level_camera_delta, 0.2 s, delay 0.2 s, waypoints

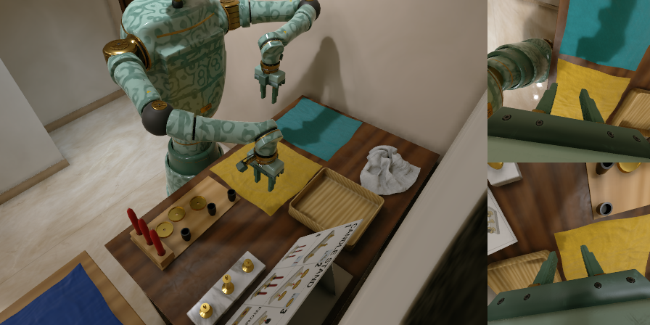R 49 760 640, 0 100 2, -73 -1 68, 46. L 82 684 1012, 0 100 0, 74 0 -67, 43. Base. Camera 897, -2 72 69, 100 2 0

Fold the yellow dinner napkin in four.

R501522500500500500500 L559518440500498500500 B500500500
